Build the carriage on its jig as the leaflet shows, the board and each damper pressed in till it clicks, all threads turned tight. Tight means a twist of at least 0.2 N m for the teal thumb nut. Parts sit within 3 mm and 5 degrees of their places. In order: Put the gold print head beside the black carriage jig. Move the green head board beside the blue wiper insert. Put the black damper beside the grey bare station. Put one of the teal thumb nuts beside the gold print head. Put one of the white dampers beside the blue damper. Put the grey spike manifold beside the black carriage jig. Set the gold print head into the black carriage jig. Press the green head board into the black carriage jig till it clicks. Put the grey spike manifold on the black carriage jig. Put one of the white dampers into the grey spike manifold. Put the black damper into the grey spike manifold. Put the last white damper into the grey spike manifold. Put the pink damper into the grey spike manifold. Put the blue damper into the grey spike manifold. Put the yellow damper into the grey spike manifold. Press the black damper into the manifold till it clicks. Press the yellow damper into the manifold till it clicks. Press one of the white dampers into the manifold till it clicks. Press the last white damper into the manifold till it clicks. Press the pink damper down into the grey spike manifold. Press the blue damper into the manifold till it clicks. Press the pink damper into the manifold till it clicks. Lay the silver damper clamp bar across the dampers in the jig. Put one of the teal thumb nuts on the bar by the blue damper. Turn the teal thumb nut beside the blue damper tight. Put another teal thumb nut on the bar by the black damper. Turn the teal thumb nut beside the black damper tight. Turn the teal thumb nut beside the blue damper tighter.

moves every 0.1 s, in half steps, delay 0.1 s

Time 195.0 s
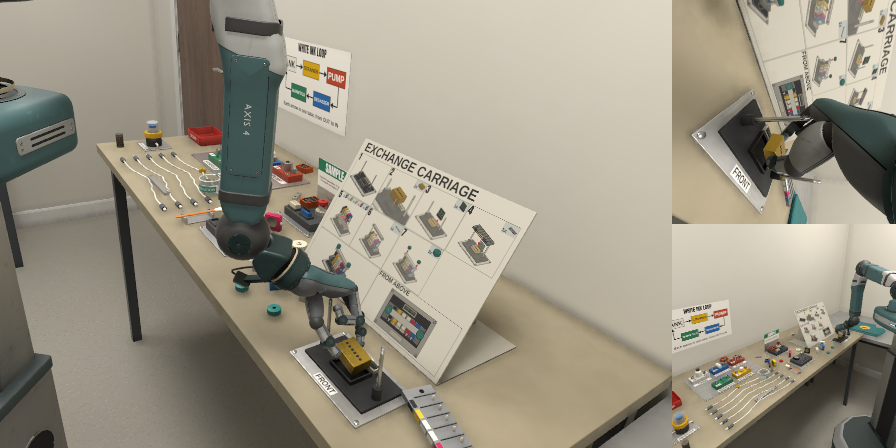C526 R513627408537583458581494559017t516524624i515568625m506545562e469494410

R494462499
R486444500499500498500
R456434502498498497500
R428436506496494493500
R412462526492486491500
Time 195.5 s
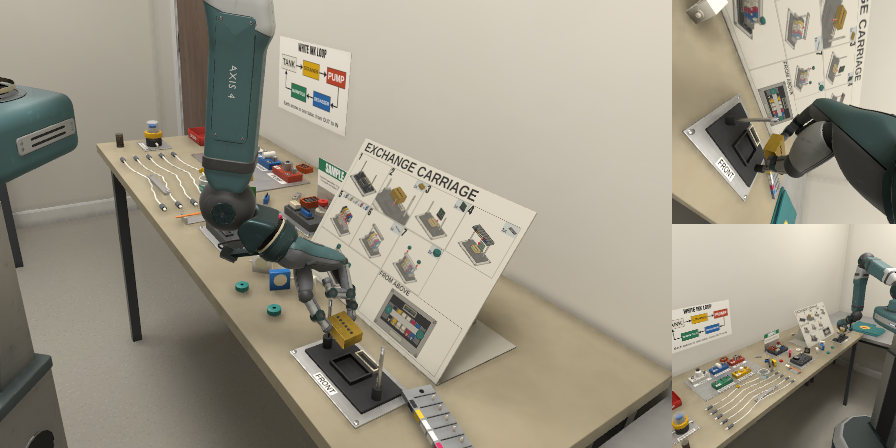C526 R507614408540581457580493560017t516524624i515568625m506545562e466484411

R411496550487476491500
R430530576485466495500
R452552588485462495500
R473566584488466496500
R485570569489472498500
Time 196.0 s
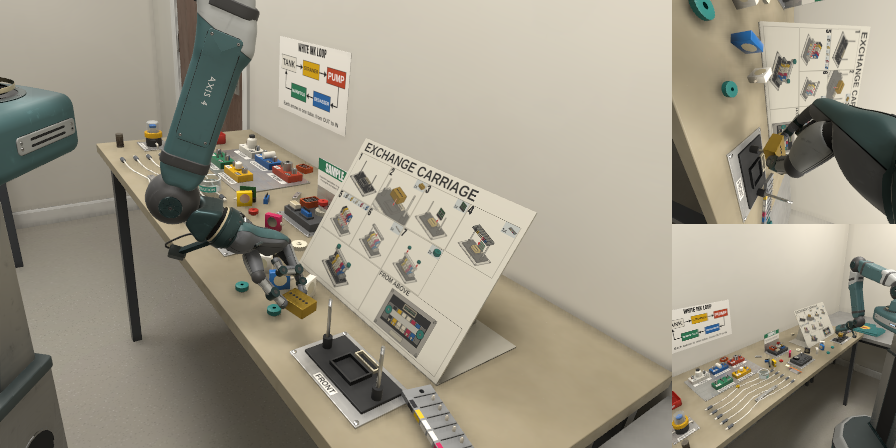C526 R489618425556574461560496580017t516524624i515568625m506545562e466490423

R493564545494482499500
R497550521497492499500
R498528508
hold
R498500504
